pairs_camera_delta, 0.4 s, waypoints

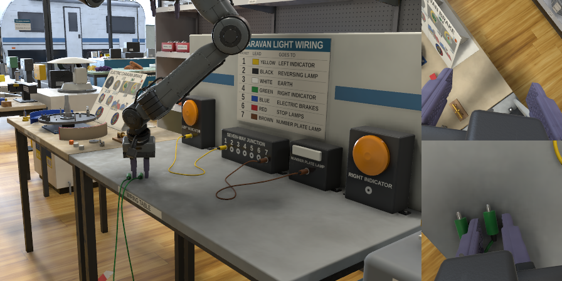R -220 102 1414, -4 85 52, 100 -1 10, 26. L -197 -553 1971, -1 73 68, 98 13 -13, 94. Base. Camera 1229, 1 -98 -22

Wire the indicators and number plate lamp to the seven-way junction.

R: position x=+0 y=+3 z=+2 | L: position x=+0 y=+0 z=+0
